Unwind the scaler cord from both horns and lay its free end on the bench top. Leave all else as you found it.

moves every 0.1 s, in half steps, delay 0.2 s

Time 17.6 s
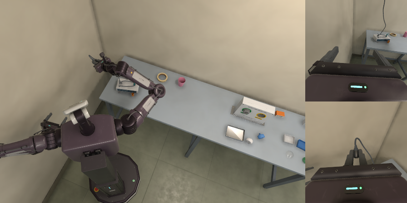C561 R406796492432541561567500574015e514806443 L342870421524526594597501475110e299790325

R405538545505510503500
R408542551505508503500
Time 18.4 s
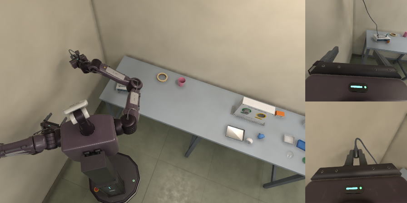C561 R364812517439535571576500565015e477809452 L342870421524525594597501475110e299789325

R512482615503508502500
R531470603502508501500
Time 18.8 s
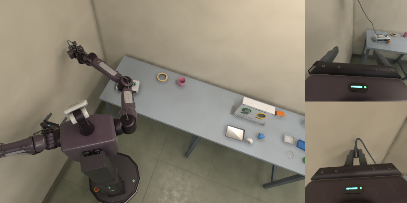C561 R360810542443533575579500561015e464803451 L342870421524526594597501475110e299789325

R517492515
hold
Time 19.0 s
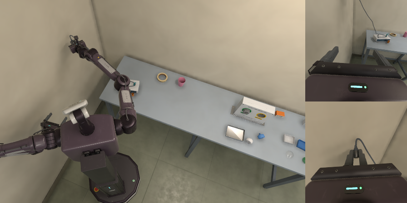C561 R363807549444533576581500559015e462800450 L342870421524525594597501475110e299789325

hold
hold
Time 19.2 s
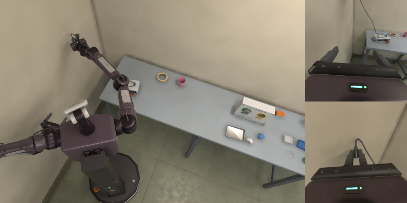C561 R364806550444533576581500559015e462800450 L342870421524525594597501475110e299789325

hold
R507500500
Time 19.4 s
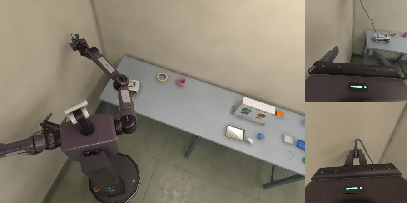C561 R364806550445533576581500559015e462800450 L342870421524525594597501475110e299789325

R510500499
hold
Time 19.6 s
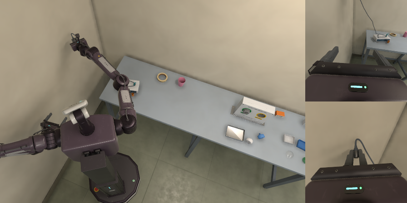C561 R364807551445533576581500559015e462800450 L342870421524525594597501475110e299789325

hold
hold
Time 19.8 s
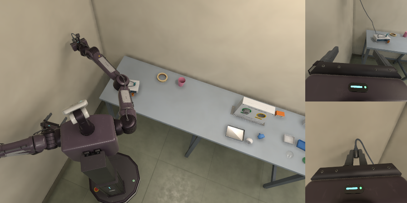C561 R365807551445533577581500559015e462800450 L342870421524525594597501475110e299789325

hold
hold
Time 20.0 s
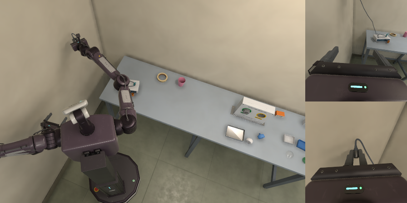C561 R365807551445533577581500559015e462800450 L342870421524525594597501475110e299789325

hold
hold
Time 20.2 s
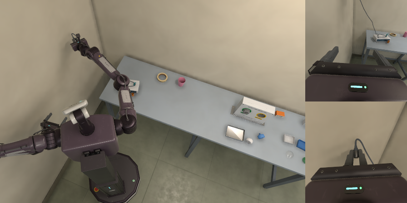C561 R365807551445533576581500559015e462800450 L342870421524525594597501475110e299789325

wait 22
R525480520500504500500
R548460544500508500500
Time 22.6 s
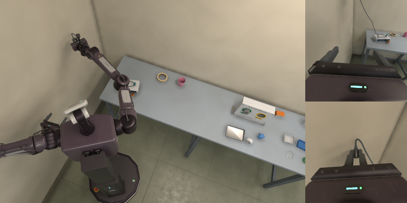C561 R365807551445533576581500559015e462800450 L342870421524525594597501475110e299789325

R569446545500510500500
R581438536500514500500
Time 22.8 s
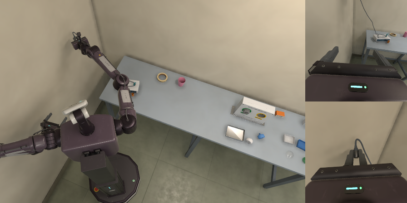C561 R370803556447533578583500556015e461797450 L342870421524525594597501475110e299789325

R593436524498516499500
R598436513498516499500
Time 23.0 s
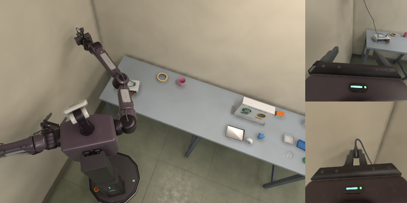C561 R378796561451533581586500552015e463793450 L342870421524525594597501475110e299789325

R598438504498518499500
R599442500497518498500
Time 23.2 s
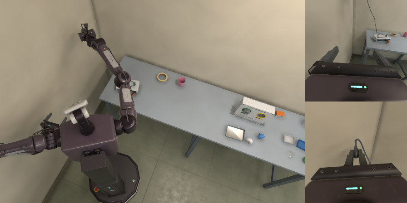C561 R389789563456534583589500546015e468790450 L342870421524525594597501475110e299789325

R599444495497518498500
R602448494497520498500
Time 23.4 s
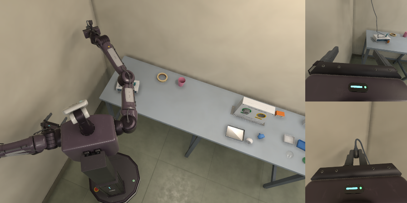C561 R399783563463535586592500540015e473787451 L342870421524525594597501475110e299789325

R606452495496520500500
R609456494496522500500
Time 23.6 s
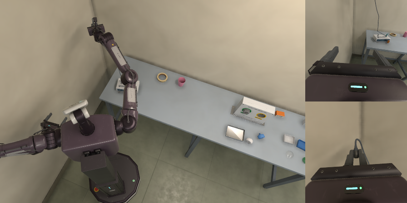C561 R410777563469537588594499533015e478784450 L342870421524525594597501475110e299789325

R611460495497522498500
R611462495497524498500
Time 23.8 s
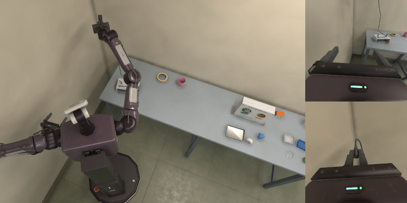C561 R422772562477538589597500525015e483782449 L342870421524525594597501475110e299789325

R614468495496524500500
R615472493496524500500
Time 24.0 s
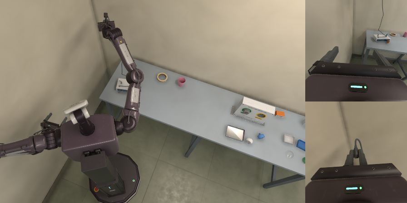C561 R434768562485540591599499516015e487779448 L342870421524525594597501475110e299789325

R615478493494526501500
R616480491494526501500
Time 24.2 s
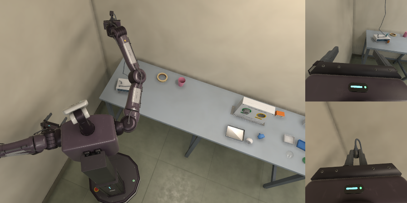C561 R447765561493541591600500507015e490777447 L342870421524525594597501475110e299789325

R616484491494526499500
R615488488494524499500
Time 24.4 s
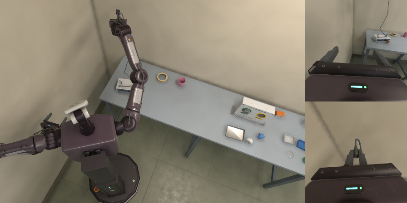C561 R460763561502543590600500497015e493775446 L342870421524525594597501475110e299789325

R617490485494524501500
R616492482494524501500
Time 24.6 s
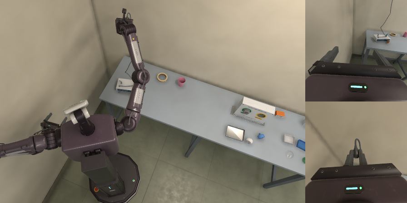C561 R472762560511545588599499488015e496774445 L342870421524525594597501475110e299789325

R615494481494522501500
R614498478494522501500
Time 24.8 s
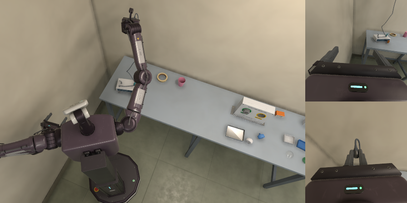C561 R485761558518548586598500479015e499772443 L342870421524525594597501475110e299789325

R613498476494520501500
R613502473494518501500
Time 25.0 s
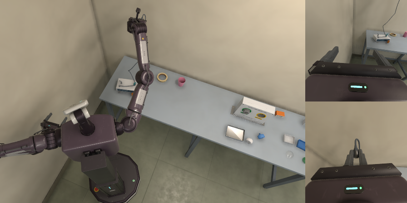C561 R498761556525550583596500471015e502771442 L342870421524525594597501475110e299789325

R610504469496518502500
R609506468497516501500
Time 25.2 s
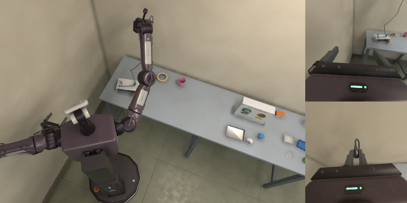C561 R510761554531552580593500464015e505771440 L342870421524525594597501475110e299789325

R609508468497514501500
R608510465496512502500
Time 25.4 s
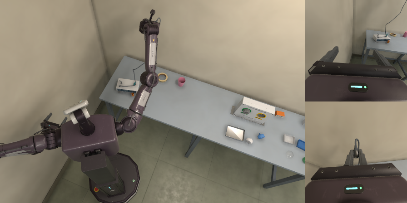C561 R523762551535553577591500459015e510771438 L342870421524525594597501475110e299789325

R605514463496510502500
R603518462497510501500
